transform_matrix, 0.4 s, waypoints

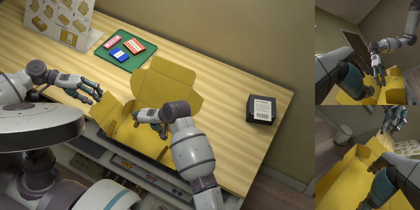R 613 19 899, 18 3 -98, -3 100 2, 113, tips 21 -10 153, 30 121 156, 5 126 154. L 561 259 1001, 20 -69 -70, -19 67 -72, 36, tips 21 -30 153, 30 -86 155, 6 -86 154. Base. Camera -182 -436 2206, 55 29 -78, 50 -87 3
right matrix: -0.983 -0.029 0.180 0.613 -0.024 0.999 0.028 0.019 -0.181 0.023 -0.983 0.899; gripper: 0.113; thumb: 0.021 -0.010 0.153; index: 0.030 0.121 0.156; middle: 0.005 0.126 0.154
left matrix: -0.962 -0.186 0.202 0.561 -0.274 0.670 -0.690 0.259 -0.007 -0.719 -0.695 1.001; gripper: 0.036; thumb: 0.021 -0.030 0.153; index: 0.030 -0.086 0.155; middle: 0.006 -0.086 0.154
base: 0.000 0.000 0.000

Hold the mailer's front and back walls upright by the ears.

right matrix: -0.984 -0.029 0.174 0.612 -0.025 0.999 0.027 0.018 -0.175 0.023 -0.984 0.901; thumb: 0.022 -0.010 0.153; index: 0.030 0.126 0.154; middle: 0.006 0.126 0.154
left matrix: -0.962 -0.187 0.201 0.561 -0.275 0.670 -0.690 0.260 -0.005 -0.718 -0.696 1.000; gripper: 0.035; thumb: 0.022 -0.031 0.153; middle: 0.006 -0.085 0.154
